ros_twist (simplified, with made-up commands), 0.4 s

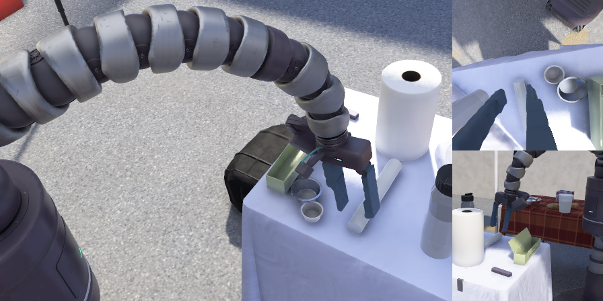R 717 58 65, 13 -11 -99, -69 70 -17, 53. Camera 459 -636 968, 2 72 -70, 98 -16 -13

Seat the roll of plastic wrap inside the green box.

twist: {linear: {x: 0.014, y: -0.011, z: -0.054}, angular: {x: -0.02, y: 0.02, z: 0.00}}
gripper: {position: 0.053}
